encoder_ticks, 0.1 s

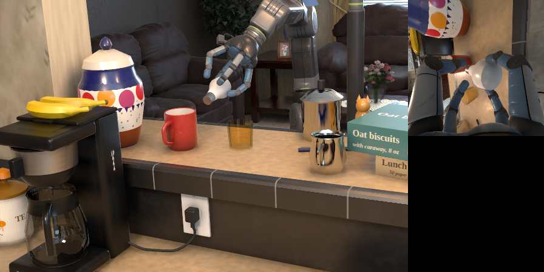R joints -85 -9 -31 93 141 -60 74, 432 307 128, 72 16 -68, -69 28 -67, 61, tips 0 -36 144, 40 -6 145, -6 41 145, -32 0 144. Camera 901 1871 456, -25 -93 -28, -96 28 -6
1086,1943,1700,3107,3656,1362,2889,61,0,-36,144,40,-6,145,-6,41,145,-32,0,144

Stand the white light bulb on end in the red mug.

1079,1979,1684,3043,3675,1341,2732,46,0,-36,144,32,0,143,0,31,143,-32,0,144
